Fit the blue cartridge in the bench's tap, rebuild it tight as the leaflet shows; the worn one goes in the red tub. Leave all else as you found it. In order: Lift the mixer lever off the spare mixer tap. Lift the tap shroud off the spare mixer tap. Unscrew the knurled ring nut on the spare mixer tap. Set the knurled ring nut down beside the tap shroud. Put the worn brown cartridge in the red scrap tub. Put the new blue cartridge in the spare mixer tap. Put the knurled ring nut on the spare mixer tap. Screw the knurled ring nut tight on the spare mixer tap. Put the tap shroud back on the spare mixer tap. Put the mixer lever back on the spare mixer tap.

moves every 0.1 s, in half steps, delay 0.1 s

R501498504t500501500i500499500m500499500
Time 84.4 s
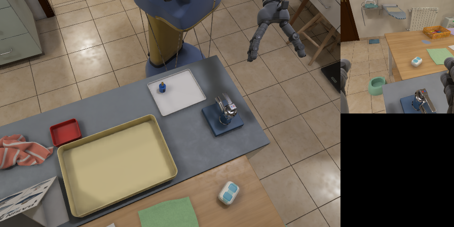C565 R598672391510538408401501490152t500408677i515590678m485590678e517561456

Rt500509500i500491500m500491500
R498498502t500512500i500488500m500488500
Rt500511500i500489500m500489500
Rt500509499i500490499m500490499
Rt500507500i500489500m500489500
Rt500506500i500489500m500489500
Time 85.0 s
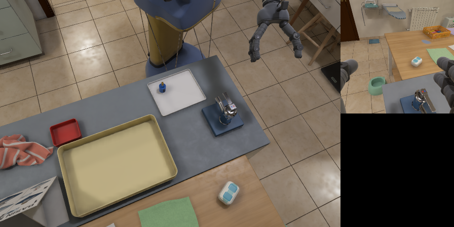C565 R598672391510538408401501490132t500422677i515576679m485576679e517561456

Rt500506500i500489500m500489500
Rt500507500i500489500m500489500
Rt500507500i500489500m500489500
R499494506t500508500i500489500m500489500
Rt500508500i500489500m500489500
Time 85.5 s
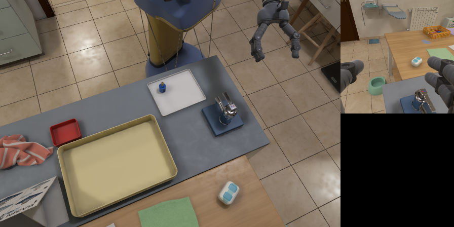C565 R598672391510538408401501490104t500432677i515559678m485559678e517561456

Rt500509500i500488500m500488500
Rt500509500i500489500m500489500
Rt500509500i500495500m500495500
Rt500509500i500496500m500496500
R501496504t500511500
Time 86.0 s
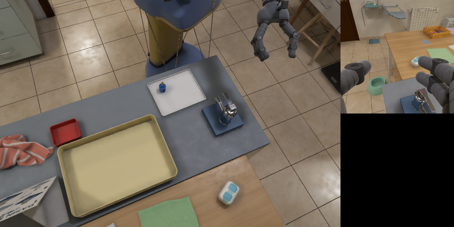C565 R598671392510538408401501490076t500445677i515544678m485544678e517561456

R503496506t500502499i500497499m500497499 B500500499
R507498507t500511498i500489498m500489498 B500500498
R509498507500498500500t500504500i500499500m500499500 B500500497
R511496508t500511499i500494500m500494500 B500500495
R511496508500498500500t500500501i500505501m500505501 B500500494
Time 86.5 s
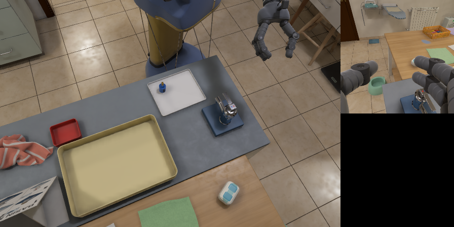C565 R599672392510538408401501490057t500457676i515537677m485537677e517561456

R516498512498496500500 B500500493
R520498511 B500500492
R522496513500496500500t500498500 B500500490
R524496514500496500500 B500500489
R527498516500494500500 B500500488
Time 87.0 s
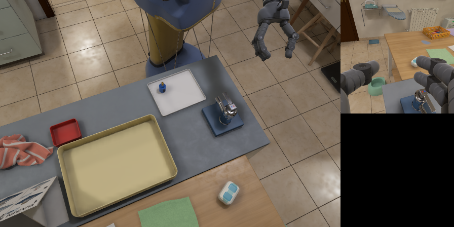C565 R599671392510538408401501490061t500458677i515541678m485541678e517561457

R531498518500494500500e514502502 B500500488
R531498516500494500500e515500504 B500500487
R535496519500494500500 B500500485
R538496521500494498500 B500500484
R539496520500492498500 B500500483
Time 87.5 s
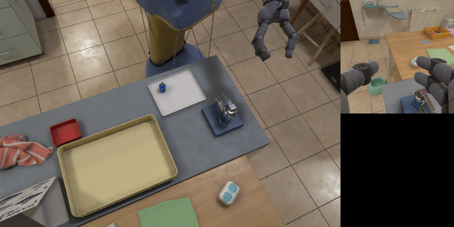C565 R599671392510538408401500490062t500457677i515541678m485541678e517561460

R539498520500492500500 B500500482
R542498522500492500500 B500500481
R546498523500492500500e523502505 B500500481
R548496525500492500500e523502507 B500500480
R549496527500490500500e523502505 B500500479
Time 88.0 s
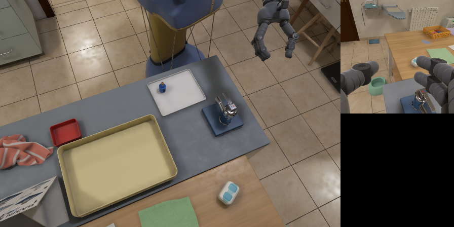C565 R599671392510538408401501490062t500457677i515541678m485541678e516562462

R548498525500490500500e522504501 B500500478
R550496525500490500500e525506502 B500500478
R553496526500490500500 B500500477
R555496528500490500500 B500500477
R555498528500490498500 B500500476
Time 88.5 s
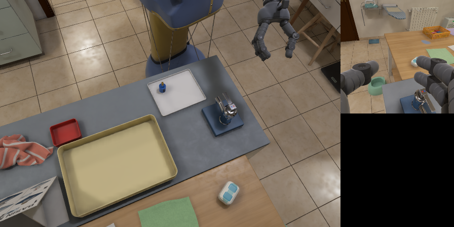C565 R598671392510538408401500490062t500457677i515541678m485541678e514562465

R557498528500490498500 B500500475
R557498530500488500500e527504506 B500500475
R559496529500488500500e528502510 B500500476
R559496529498490500500e527504506 B500500475
R559496529500490500500e527506502 B500500474
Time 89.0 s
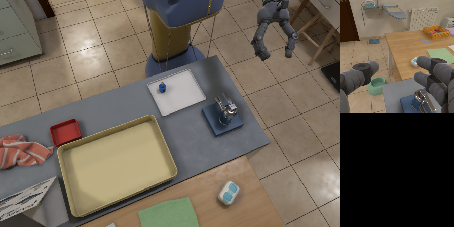C565 R599671392510538408401501490062t500457677i515541678m485541678e513563469

R559498529500488500500e525506502 B500500475
R559496529500488500500e525504502 B500500475
R559498529500488500500e525506502 B500500474
R559496529500490498500 B500500474
R559498529500490498500 B500500475
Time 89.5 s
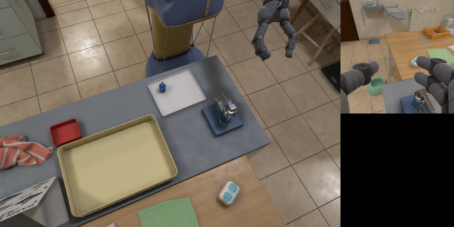C565 R598671392510538408401500490062t500457677i515541678m485541678e512564472

R559498529500488500500 B500500475
R559498529500488500500 B500500475
R559498527500490500500e526504508 B500500475
R557496528500490500500 B500500475
R557496528498490500500 B500500476
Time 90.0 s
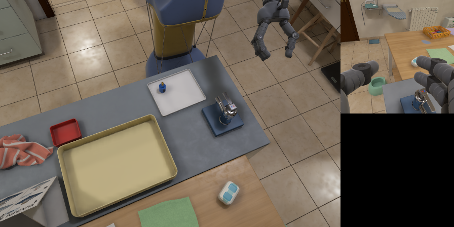C565 R598672392510538408401501490062t500457677i515541678m485541678e511565475

R555498528500490500500 B500500477
R555498526500490500500 B500500477
R552498524500490500500 B500500477
R550498525500490500500e521504505 B500500478
R550496525500490498500e521502507 B500500479
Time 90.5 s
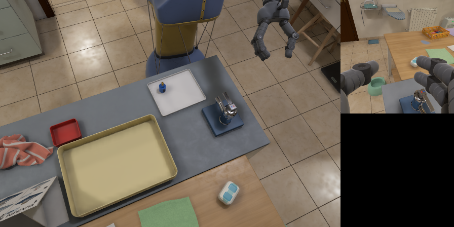C565 R598671392509538408400500490062t500457677i515541678m485541678e510566478

R548496525500492498500 B500500480
R546498523500492500500 B500500481
R546498521500492500500 B500500481
R543498520500492500500 B500500482
R539498520500492500500 B500500483
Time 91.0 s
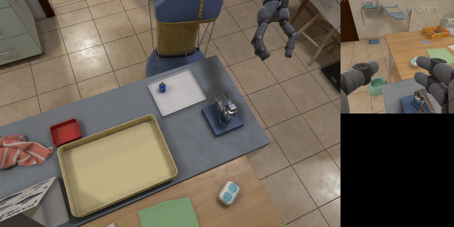C565 R598671392510538408400501490062t500457677i515541678m485541678e509567481

R537496519498492500500 B500500484
R535496517498494500500e515504506 B500500485
R533498517500494500500e515504506 B500500486
R531498516500494500500 B500500487
R528498514500494500500 B500500488
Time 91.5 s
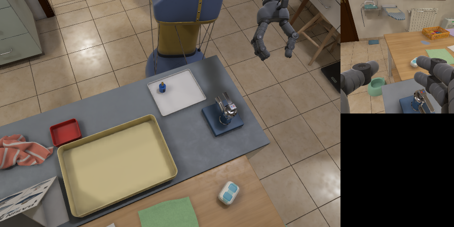C565 R598671392510538408401501490062t500457677i515541678m485541678e509567484

R526500512 B500500489
R522498513500496500500 B500500491
R520498511500496500500 B500500492
R518496509500496500500 B500500493
R515498508 B500500494
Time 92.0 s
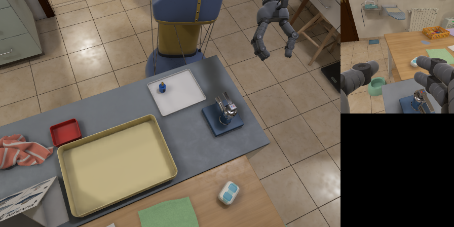C565 R598671392510538408401501490062t500457677i515541678m485541678e508568485

R511498506500498500500 B500500495
R509498507 B500500496
hold
R505498503 B500500499
hold
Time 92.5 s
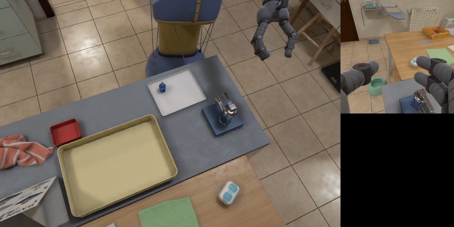C565 R598671392510538408401501490062t500457677i515541678m485541678e508568485

hold
R485514492511498504500e452518437
R469530480524494509500e412528402
R457542468532492509500
R455542470534490509500
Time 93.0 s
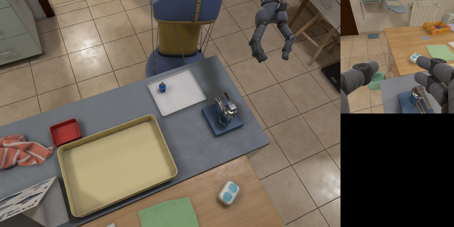C565 R595675390510546412401498488062t500457677i515541678m485541678e499571475

R456542474536490511500
R458544474536488511500
R459546472536488509500
R457546470536488509500
R457544470536488509500
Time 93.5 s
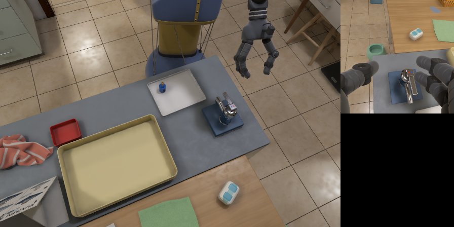C565 R583688382512572432403495477062t500457677i515541678m485541678e476579458

R457546472535488507500e444540450
R457546472535488507500e453542455
R459544472535486507500e461544455
R464538473531488505500
R473532480525490504500
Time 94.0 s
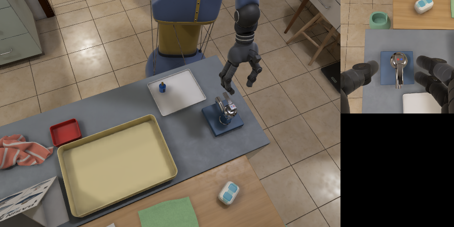C565 R571701375512591460406497465062t500457677i515541678m485541678e463589446

R484516490514494502500
R496504499
hold
hold
R515510490509502505500t500504500i500496500m500496500
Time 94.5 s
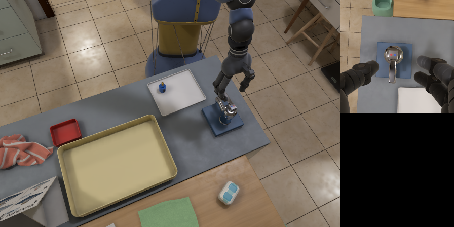C565 R567706372513595472408501460062t500457677i515541678m485541678e460593442

R525524480520502509500t500511500i500489500m500489500
R529544479526500512500t500508499i500494499m500494499
R520556487528500514500t500502500i500498500m500498500
R511564492530500514500t500502500i500498500m500498500
R507562495528500514500t500512497i500490498m500490498
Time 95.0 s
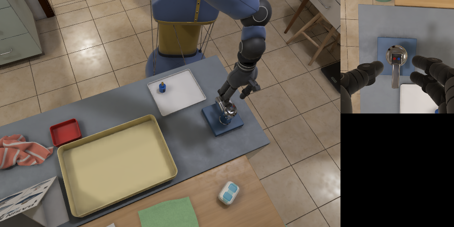C565 R572715368505599489408500461047t500465676i515534678m485534678e475600436

R504552499520500509500t500503500i500497500m500497500
R502538502509500505500t500504500i500496500m500496500
R500520502t500501502i500498501m500498501
R503508504i500496501m500496501
Rt500504500i500496500m500496500
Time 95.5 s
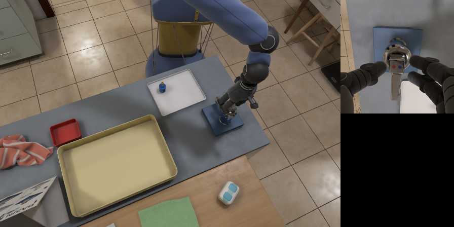C565 R572727368498600505408500461036t500471676i515529678m485529678e486608430

Rt500505500i500495500m500495500
Rt500505500i500495500m500495500
Rt500505500i500495500m500495500
Rt500505500i500495500m500495500
Rt500499500i500500499m500495500
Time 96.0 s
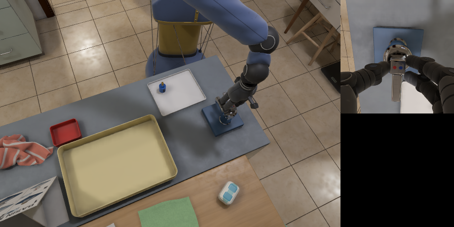C565 R572727368498600504408500461023t500477677i515523678m485522678e486609430

R500498502t500499500m500495500
Rt500507498i500495499m500497499
Rt500520492i500485495m500489495
Rt500526489i500481494m500484493
R500498500t500525489
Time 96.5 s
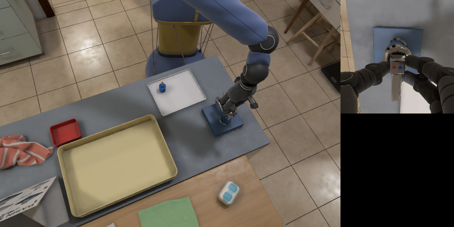C565 R572727368498600504408500461020t500478677i515521678m485518678e486609430

R500498500t500527488i500480493m500482493
Rt500531485i500476491m500479491
Rt500532484i500475490m500478491
hold
R500496502
R500494502
hold
R500488502
R500484502
R500474502
R500470502
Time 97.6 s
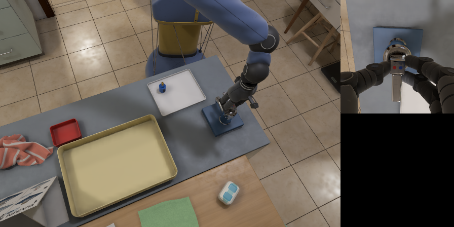C565 R572726368498600504408500461017t500479676i515521678m485517678e486608430

R502466502
R502468502
R502478502
R502488502
hold
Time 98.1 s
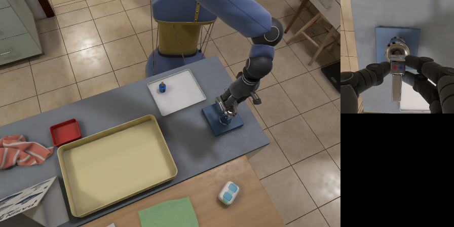C565 R572719368498600504408500461017t500479676i515521678m485517678e486605433

hold
hold
R501496518498500500500
R499498535496500499500
R497512557493500497500
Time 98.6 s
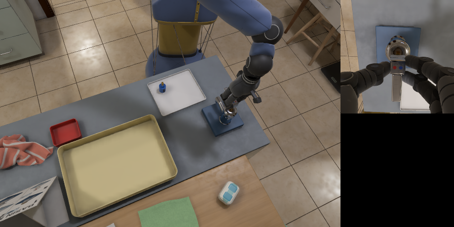C565 R572719370498600503408499461017t500479676i515521678m485517678e486604433

R493530576491502497500
R493546588490500498500
R495554588487500496500e454506493
R495560588487500496500
R495562588489500496500
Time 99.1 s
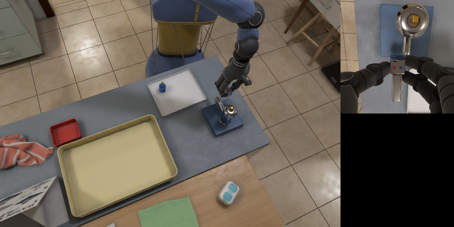C565 R570730390501600493408498461017t500479676i515521678m485517678e472603433

R495566584489500496500
R496568581489500496500
R496572578490500498500e507522483
R495574574490500498500e518524483
R497572557489500496500e521530479
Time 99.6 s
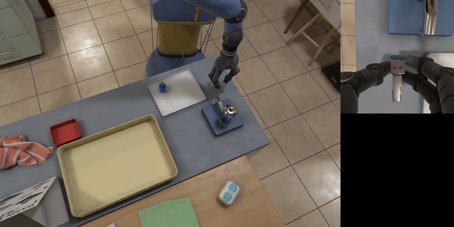C565 R568749411504598482408497462017t500479676i515521678m485517678e470607430

R498564539491500497500e521532477
R499546520496500499500e515528481
R501530508i500474489
R500510502
hold
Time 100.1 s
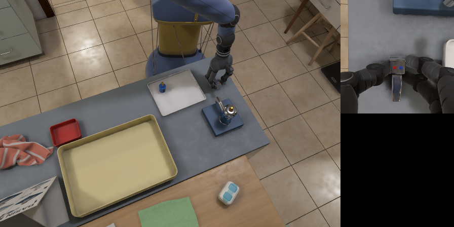C565 R567762418506597477408497462017t500479676i515521678m485517678e475614425

hold
R502500502t500516494i500487496m500489496
R502502500t500499500i500499500m500499500
Rt500498500i500501500m500501500
Rt500497500i500502500m500502500
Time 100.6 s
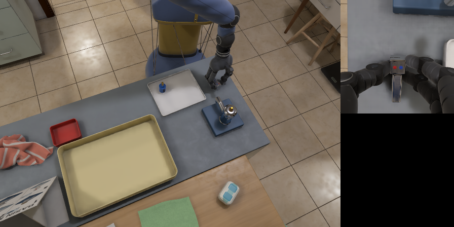C565 R567762418506597477408497462020t500478676i515522678m485518678e475614425

R502502502t500497500i500503500m500504500
Rt500493500i500508500m500510500
Rt500493500i500508500m500510500
Ri500505500m500509500
Rm500504500
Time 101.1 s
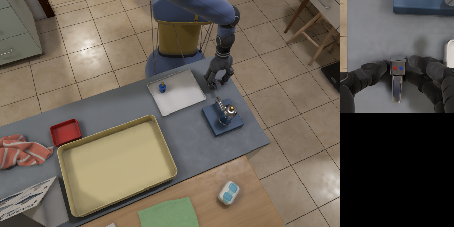C565 R567763418506597477408497462036t500470677i515529678m485528678e475615425

R500492502t500496500i500504500m500505500
R502472502500502500500t500488500i500512500m500512500
R502448498502506500500t500485500i500514500m500514500
R503432481506516497500
R506428463510528497500t500494500i500506500e470476515
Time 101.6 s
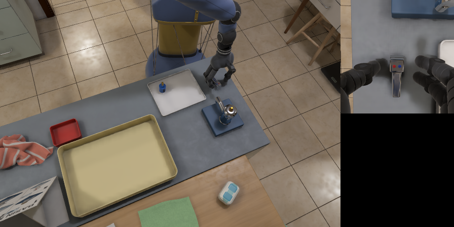C565 R567756417506597478406498465061t500457677i515541678m485541678e473612427

R508432444512534496500
R510434434512536496500
R509440428510536497500
R509444424510536498500
R508448422510536498500
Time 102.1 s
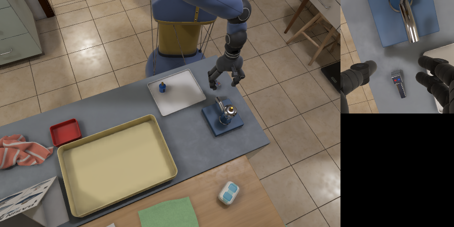C565 R569739401504599486400503496068t500454677i515545678m485544678e467608429

R510450422510536498500e518504497
R510454420510536500500
R510456420508536501500
R510462420508534501500
R508470422508532501500
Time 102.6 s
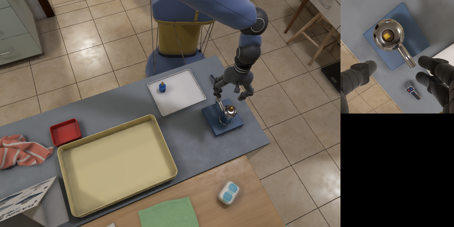C565 R571727379501600496405503530068t500454677i515545678m485544678e472609428

R509488440507526503500
R506502461502518502500
R504502483500510502500
R499498496
R503498504498500500500
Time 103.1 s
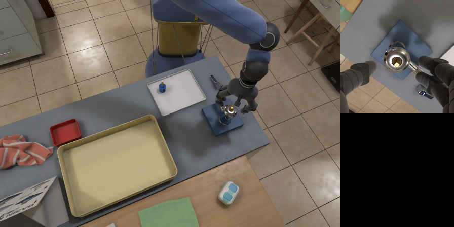C565 R572725367500600501411499546068t500454677i515545678m485544678e480614426

hold
R502502502498502500500
R502514502500516500500
R502526502500530500500
R502534502500536500500
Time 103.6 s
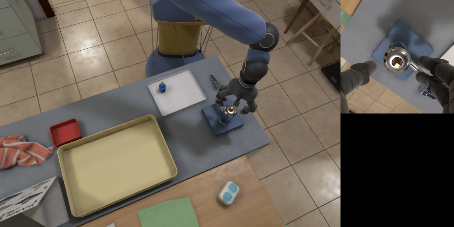C565 R573727367500600500415500553068t500454677i515545678m485544678e480615425

R502534502498534500500t500505500i500495500m500495500
R503532504498520500500
R503530504500508500500t500505500i500495500
R502518502t500505500i500495500m500495500
Rt500505500i500494500m500495500
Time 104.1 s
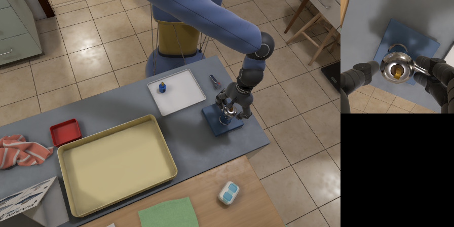C565 R573736367500600500428500569059t500458677i515540678m485540678e478622420

Rt500505500m500495500
R501498504t500499500i500494500m500495500
Rt500507498i500495498m500495499
Rt500521494i500486496m500487497
Rt500533489i500478493m500479494
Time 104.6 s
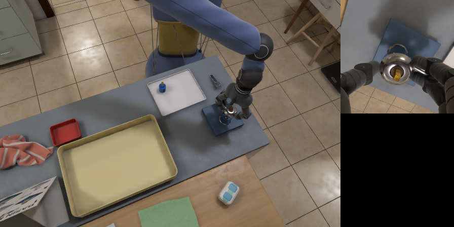C565 R573736367500600500427500569052t500460677i515535678m485535678e478623420

R502496502t500535488i500476493m500476493
Ri500475493m500475493
R501492504
R501490504
R503486504
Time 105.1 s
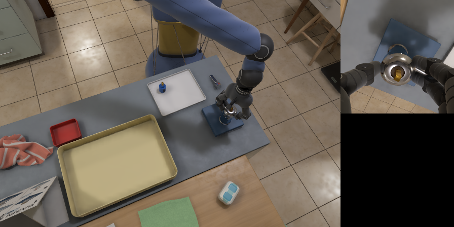C565 R573736367500600500428500569049t500463676i515534678m485535678e478623420

R502484502
R502474502e507486509
R502464502
R503456504
R501454504
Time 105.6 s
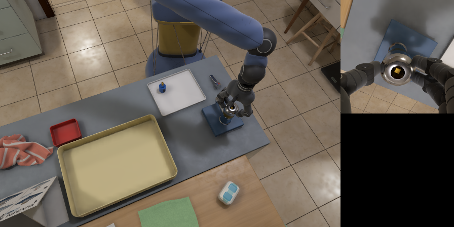C565 R573730367500600500427500569049t500463676i515534678m485535678e479619422

R500462502
R502472502
R502486502
hold
hold
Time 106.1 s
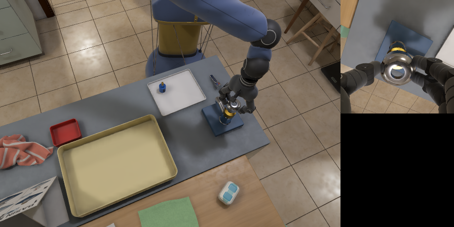C565 R573723367500600500427500569049t500463676i515534678m485535678e479615425

R500496502
R496482499500506500500
R489470492500514500500e502482512
R470484476500522500500e496482511
R452510465500528500500e481504497
R440540454500534500500
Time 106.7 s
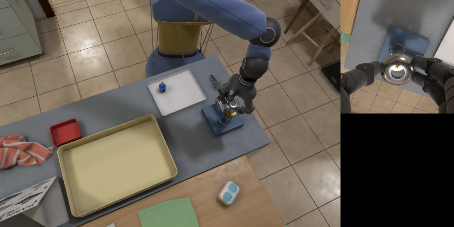C565 R569719364500600500434500575049t500463676i515534678m485535678e478612427

R438558451500536500500
R440564452500538500500
R443568456498540500500
R443570458498538500500
R445572460498538500500
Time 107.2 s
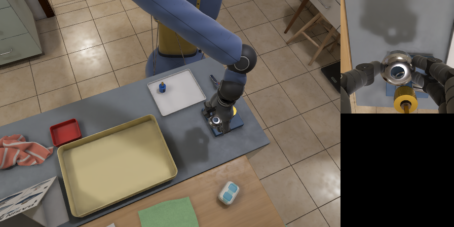C565 R553734351501600500463500593049t500463676i515534678m485535678e468623420

R448574461500538500500
R452576465500538500500e476562473
R457574468498536500500e482560474
R468568477498530500500e485556478
R484550488498518500500e492542485
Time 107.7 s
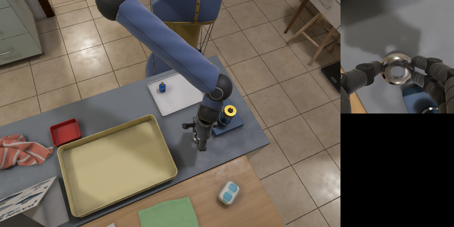C565 R539755341501600500497500600049t500463676i515534678m485535678e459639413

R495532497498508500500
R500512502
R500502502
hold
hold
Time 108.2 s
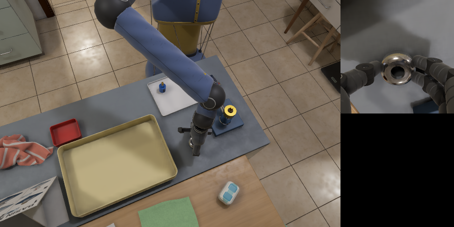C565 R537763339501600499506501600049t500463676i515534678m485535678e458644411

R502500502t500517496i500487497m500487497
Rt500499500i500499500m500499500
R500502502t500499500i500501500m500501500
Rt500498500i500503500m500503500
Rt500497500i500504500m500504500
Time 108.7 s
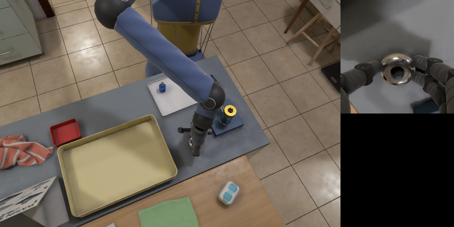C565 R537763339501600499506501600053t500460676i515536678m485536678e458644411

Rt500493500i500510500m500508500
Rt500492500i500511500m500509500
R503498504t500496500i500511500m500509500
Ri500509500m500507500
R503494504t500502501i500501501m500501501
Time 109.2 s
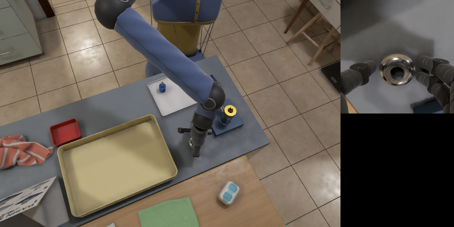C565 R537764339501600499506501600070t500453676i515546677m485545678e458644411

R500478502t500502500m500498500
R500454502500502500500t500512498i500489499m500489499
R507432507500514500500t500523495i500480497m500480497
R514418512500528500500t500501500i500496500m500497500
R523412517500536500500t500493502e519458515
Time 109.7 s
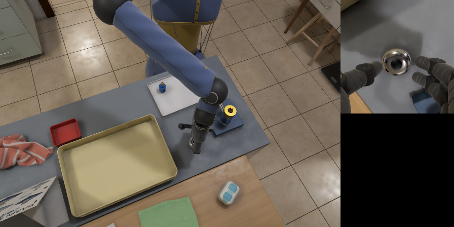C565 R538753339501600499513501599043t500469674i515535676m485534676e457640412

R530418524502538500500m500508502e532444521
R541420532502538500500e534448521
R546426536502538500500e538450523
R550434539502538502500e538456523
R553438543500538502500e544452524
